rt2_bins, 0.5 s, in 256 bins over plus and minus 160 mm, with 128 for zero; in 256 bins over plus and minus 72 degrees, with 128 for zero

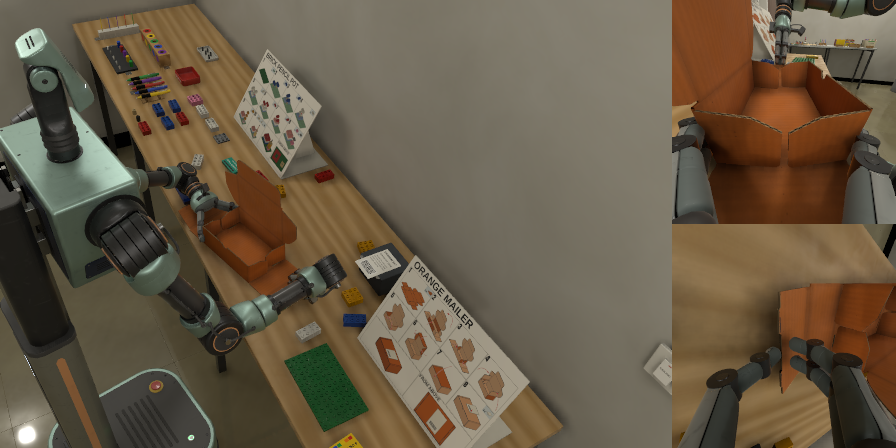R 515 -192 803, 3 54 -84, -11 84 53, 9, tips 0 -12 146, 12 14 147, -12 14 147. L 484 161 794, 4 -97 -24, -100 -3 -2, 126, tips 0 82 143, 12 -83 142, -12 -80 143. Base. Camera -194 -1079 2158, 49 53 -69, 77 -63 6

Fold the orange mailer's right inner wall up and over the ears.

0 126 155 132 116 127 127 255 128 133 127 128 125 127 128 124 127 128 128 128 128 128 128 0 128 128 128 128 128 128 128 128 128 128 128 128
